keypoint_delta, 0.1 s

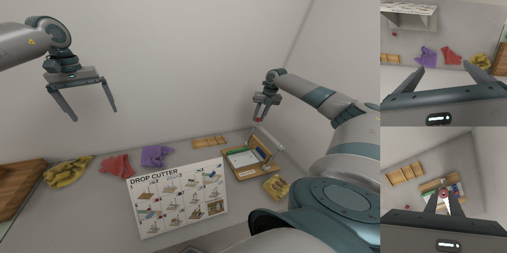R 421 471 632, 0 100 0, 97 0 -26, 30. L -380 286 423, 0 100 0, -89 0 -46, 128. Base. Camera 1571, 0 65 76, 100 0 0

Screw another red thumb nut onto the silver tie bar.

R500505499515499496487499503 B500500500
